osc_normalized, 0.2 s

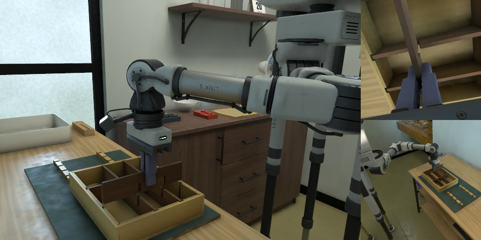R 716 7 896, 0 1 -100, 11 -99 -1, 5. Base. Camera 950 529 1166, -50 -83 -23, -86 51 2

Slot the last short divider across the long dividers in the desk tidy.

[0.000, 0.000, -0.050, 0.000, 0.000, 0.000, 1.00, 0.000, 0.000, 0.000]
